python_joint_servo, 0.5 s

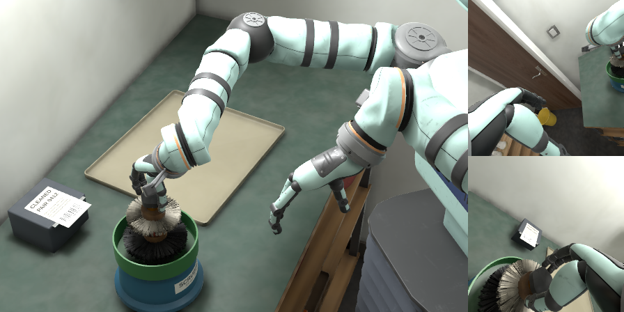R joints 95 43 -84 81 115 -129 169, 567 -187 228, 0 0 -100, 40 -92 0, 48, tips 13 8 105, 18 70 105, 3 69 105. L joints 127 73 -82 119 127 -100 106, 407 137 445, 0 0 -100, -100 0 0, 81, tips 13 10 103, 18 -89 104, 3 -90 105. Torso joints 313. Base. Camera 721 784 1147, -23 -73 -64, -95 30 0
right.servo_j([1.650, 0.745, -1.462, 1.418, 2.010, -2.258, 2.941])
right.gripper.move(0.048)
right.move_thumb(0.013, 0.008, 0.105)
right.move_index(0.018, 0.070, 0.105)
right.move_middle(0.003, 0.069, 0.105)
left.servo_j([2.223, 1.267, -1.428, 2.085, 2.211, -1.754, 1.854])
left.gripper.move(0.081)
left.move_thumb(0.013, 0.010, 0.103)
left.move_index(0.018, -0.089, 0.104)
left.move_middle(0.003, -0.090, 0.105)
torso.move(0.313)
base.move(0.000, 0.000, 0.000)

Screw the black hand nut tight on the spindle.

right.servo_j([1.394, 0.947, -1.156, 1.727, 1.513, -1.829, 2.013])
right.gripper.move(0.047)
right.move_thumb(0.012, 0.009, 0.105)
right.move_index(0.017, 0.069, 0.105)
